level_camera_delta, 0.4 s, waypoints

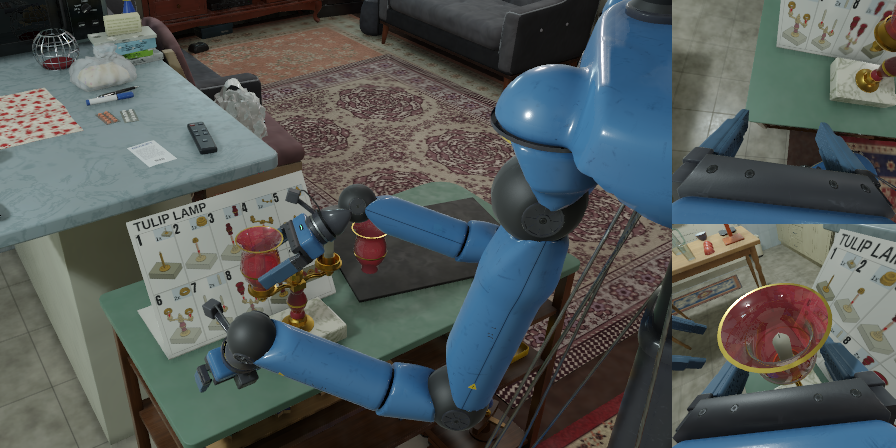R -140 834 1146, -83 53 -19, -22 0 98, 94. L -184 904 922, -28 82 51, 86 -2 50, 94. Base. Camera 1783, 0 54 84, 100 0 0

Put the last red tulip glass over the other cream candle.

R578452534500508500500 L500500500 B500500500
